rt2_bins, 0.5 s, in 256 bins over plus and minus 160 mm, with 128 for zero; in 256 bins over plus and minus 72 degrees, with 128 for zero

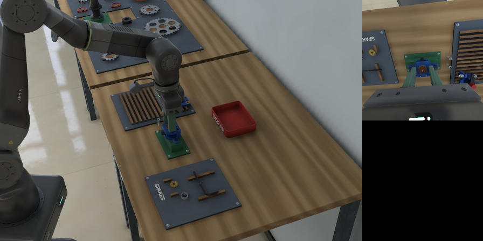R 501 188 73, 0 -1 -100, -41 91 -1, 33. Base. Camera 662 -853 941, -9 77 -63, 100 8 -5

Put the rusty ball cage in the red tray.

0 128 128 128 128 128 128 255 128 128 128
